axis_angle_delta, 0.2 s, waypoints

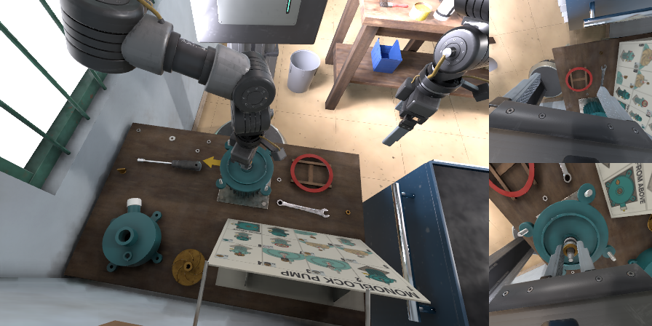R 468 -23 166, 0 0 -100, 92 -40 0, 26. L 424 337 295, 0 0 -100, 87 -50 0, 110. Base. Camera 770 -37 758, -45 1 -89, -1 100 1

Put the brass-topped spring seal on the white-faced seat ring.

right position: 0.0 0.0 -0.6; gripper: 0.1
left position: 0.0 0.0 0.0; rotation: -0.68 0.71 0.19 0.1
